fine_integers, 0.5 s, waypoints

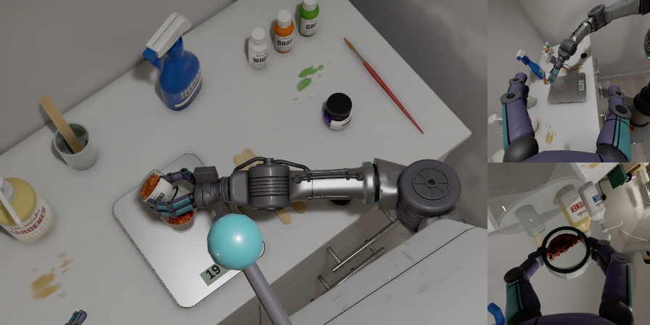R 479 -8 128, 61 74 -28, -61 66 43, 42, tips 0 -29 96, 8 23 97, -8 25 97. L 292 170 318, 23 -89 -39, -90 -4 -43, 83, tips 0 50 96, 8 -49 97, -8 -49 97. Camera 99 83 1211, 30 -19 -94, -60 -80 -2
47853,-823,12752,-4074,19129,9188,4213,0,-2918,9606,760,2346,9660,-760,2503,9684,29224,16990,31810,14185,-18120,13949,8320,0,5004,9598,760,-4935,9670,-760,-4935,9670

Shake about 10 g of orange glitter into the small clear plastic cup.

47877,-823,12716,-4073,19130,9185,2722,0,-1323,9379,760,1224,9461,-760,1160,9461,29216,16975,31814,14184,-18122,13950,8320,0,5004,9598,760,-4936,9670,-760,-4936,9670
